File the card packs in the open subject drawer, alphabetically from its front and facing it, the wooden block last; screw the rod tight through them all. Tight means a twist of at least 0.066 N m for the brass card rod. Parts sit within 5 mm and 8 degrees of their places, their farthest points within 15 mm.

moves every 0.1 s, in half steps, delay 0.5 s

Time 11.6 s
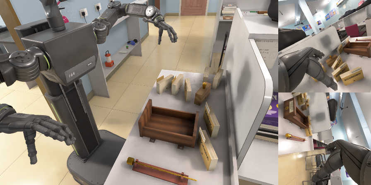C536 R445585312540583460591469527080t513490603i518589604m503590605r489590602l476588586e335558342 L533589486500591457431531565081t513510603i518411604m503410605r489410602l476412586e458557563

R483500505533516499500
R488498503520510498500
hold
hold
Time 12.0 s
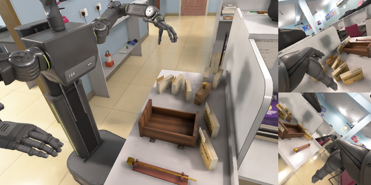C536 R437589316535593497593464492080t513490603i518589604m503590605r489590602l476588586e331556347 L533589486500591457431531565081t513510603i518411604m503410605r489410602l476412586e458557563

hold
hold
Lr500501500
Li501500500m501500500r500517501l501507503
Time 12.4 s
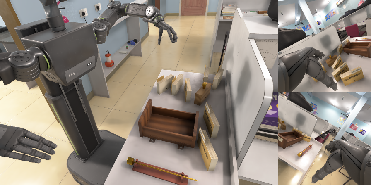C536 R433590318538591518590469470080t513490603i518589604m503590605r489590602l476588586e329555349 L533589486500591458431531565081t513510603i518411604m503410605r489410602l476412586e458557563

Li502500500r501544490l503531505
Lm502500500r502552464l506551488
Lr502535457l505544464
Ll504520461
Ll500502478
Ll500499493
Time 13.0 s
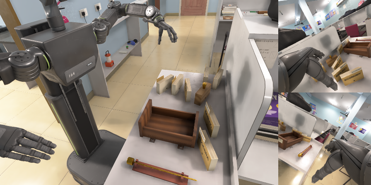C536 R433590318538590519590469469080t513490603i518589604m503590605r489590602l476588586e329555349 L533589486500591458431531565081t513510603i518411604m504410605r489415603l477414587e458557563

Lr500499496l500500498
Rr500499500
Ri501500500m501500500r500483501l501493503
Ri502500500r501456489l503469505
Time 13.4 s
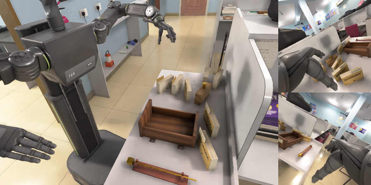C536 R433590318538590519590469469080t513490603i518589604m503590605r489590602l476588586e329555349 L533589486500591458431531565081t513510603i520411604m505411605r492467561l483468558e458557563

Rm502500500r502448464l506449488
Rr502466456l505456464
Rr501489468l504480461
Rl500498478
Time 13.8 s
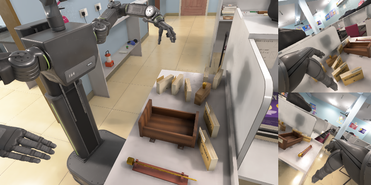C536 R433590318538590519590469469080t513490603i518589604m503590605r489589602l476588586e329555349 L533589486500591458431531565081t513511603i520411604m505411605r492466556l482467550e458557563

Rr500500496l500501493
B501501500
Rr500500499l500500499 B504509500
Rl500500499 B510521500
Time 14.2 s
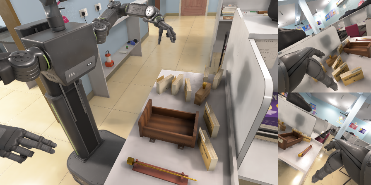C536 R433590318538590519590469469080t513490603i520589604m505590605r491534564l483532564e329555349 L533589486500591458431531565081t513511603i520411604m505411605r492466556l482467550e458557563

B515530500
B515529500
B510519500
hold
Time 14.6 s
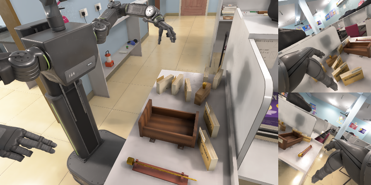C536 R433590318538590519590469469080t513489603i520589604m505590605r492533556l482533551e329555349 L533589486500591458431531565081t513511603i520411604m505411605r492466556l482467550e458557563

hold
hold
hold
hold
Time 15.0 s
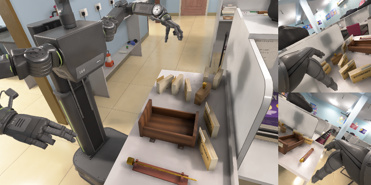C536 R445589327538591519590469469080t513489603i520589604m506590605r492533556l482533550e339555356 L546590494500590457430531565081t513511603i520411604m506411605r492466556l482467550e468557570

hold
hold
hold
hold
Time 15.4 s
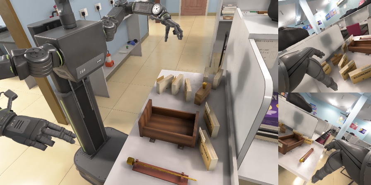C536 R443590325539590520590468469080t513489603i520589604m506590605r492533556l482533550e340555357 L543588492501591458431531565081t513511603i520411604m506411605r492466556l482467550e469556571

hold
hold
hold
R518504505500498500500t500505501i500492501m500494500
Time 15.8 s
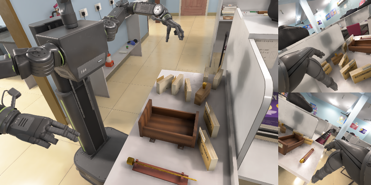C536 R445589326538590519590469469080t513489603i520589604m506590605r492533556l482533550e341555357 L545589493500590457430531565081t513511603i520411604m506411605r492466556l482467550e470557571

R539508511500496500500t500511501i500486501m500489500
R572516518500492500500t500511501i500487500m500488500
R599522525501490502500t500512500i500489500m500488500
R619528529501488502500t500512500i500488500m500488500
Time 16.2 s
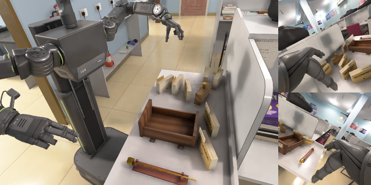C536 R444590326538590519590469469080t513489603i520589604m506590605r492533556l482533550e341555357 L545589493500591458431531565081t513511603i520411604m506411605r492466556l482467550e470557571

R629530533502488499500t500512500i500488500m500488500
R631530534502488499500t500512500i500488500m500488500
R631528534500488500500t500511500i500489500m500488500
R634528536500488500500t500510500i500495500m500489500
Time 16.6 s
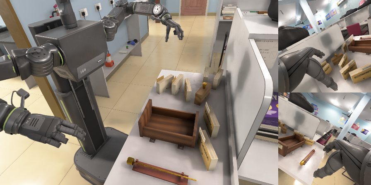C536 R452591328537591520591469472063t513500605i520575605m505578605r492533556l482533550e345556352 L545589493500591458431531565081t513511603i520411604m506411605r492466556l482467550e469557571

R634528536499488498500t500508500i500496500m500495500
R634528538500488500500t500504500m500497500e644572485
R634528536500488500500t500502499m500498499
R634528536498488501500t501510497i500494498m500494498r500501498l500500499
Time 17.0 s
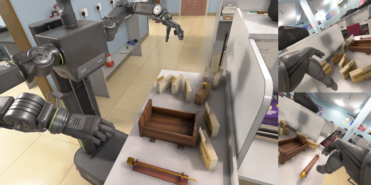C536 R474597333534591525593471479033t513515605i520560605m505562605r492533556l482533550e362568339 L545589493500591458431531565081t513511603i520411604m506411605r492466556l482467550e469557571

R632530536498488501500t500501500i500499500m500499500r500501500l500499500
R632530536498488501500i500501500m500501501
R634528536500488500500r500500501
R634528536500488500500
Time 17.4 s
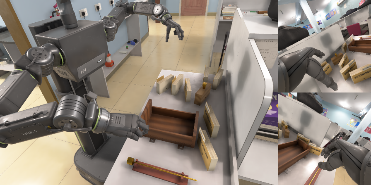C536 R498602338532591528595471486018t513524605i520554605m505555605r492533556l482533550e386585332 L545589493500591458431531565081t513511603i520411604m506411605r492466556l482467550e469557571

R632528536500488500500l500501500
R625534534498488499500
R613538529498490499500
R579542520498492499500
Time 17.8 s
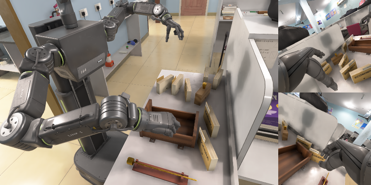C536 R521607344529591530596472493014t513526604i520553605m505553605r492534556l482532550e411592334 L545589493500591458430531565081t513511603i520411604m506411605r492466556l482467550e469557571

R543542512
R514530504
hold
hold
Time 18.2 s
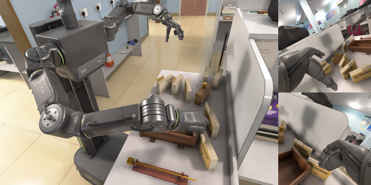C536 R544613350526591533596473500015t513525604i520553605m505553605r492534556l482533550e435593344 L545589493500591458430531565081t513511603i520411604m506411605r492466556l482467550e469556571

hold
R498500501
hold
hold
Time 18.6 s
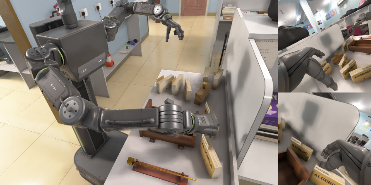C536 R552619352525591533596473503015t513525604i520553605m505553605r492534556l482533550e447593353 L545589493500591457430531565081t513511603i520411604m506411605r492466556l482467550e469556571

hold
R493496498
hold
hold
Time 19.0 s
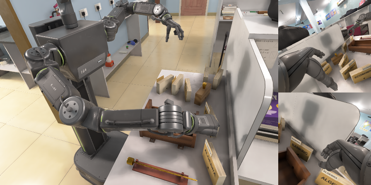C536 R552620352525591533596472503015t513525604i520553605m505553605r492534556l482533550e447593353 L545589493500590457430531565081t513511603i520411604m506411605r492466556l482467550e469557571

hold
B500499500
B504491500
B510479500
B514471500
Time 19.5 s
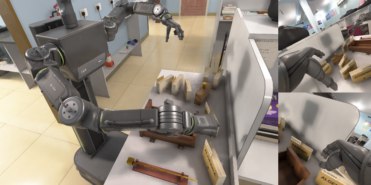C536 R551619352525591533596472503015t513525604i520553605m505553605r492534556l482533550e446593353 L545589493500590457431531565081t513511603i520411604m506411605r492466556l482467550e469557571

B513472500
B508483500
hold
hold
hold
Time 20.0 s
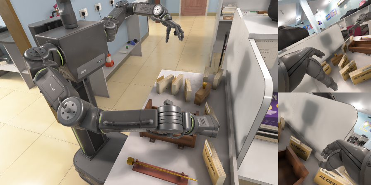C536 R551619349525591532596472503015t513525604i520553605m505553605r492534556l482533550e446593348 L545590490500590457430531565081t513511603i520411604m506411605r492466556l482467550e469556566

hold
hold
hold
hold
